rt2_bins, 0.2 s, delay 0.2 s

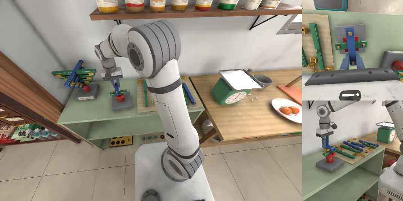R 512 315 152, 1 1 -100, -14 99 0, 19. Base. Camera -1 142 610, 62 -7 -78, -11 -99 0

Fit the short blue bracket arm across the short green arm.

0 129 127 120 128 128 128 255 128 128 128
